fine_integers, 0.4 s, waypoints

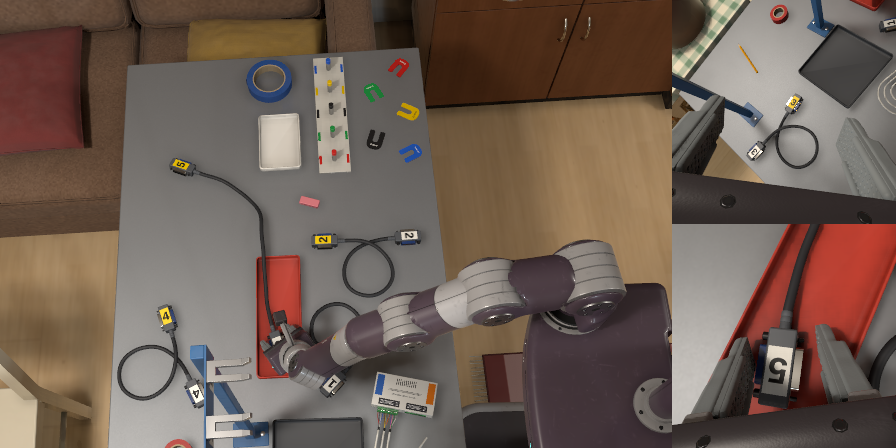R 629 -235 26, 34 -51 -79, -82 -57 2, 52. L 425 245 406, 60 -32 -73, -76 -51 -40, 94. Base. Camera 474 279 1781, 1 -41 -91, -100 2 -2
62888,-23477,2570,24091,-12428,8049,5201,42515,24541,40638,-24454,15236,-11300,9400,0,0,0

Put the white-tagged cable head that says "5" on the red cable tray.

62464,-22707,7279,24083,-12427,8069,7023,42464,24495,40638,-24446,15247,-11301,9400,3,33,-1
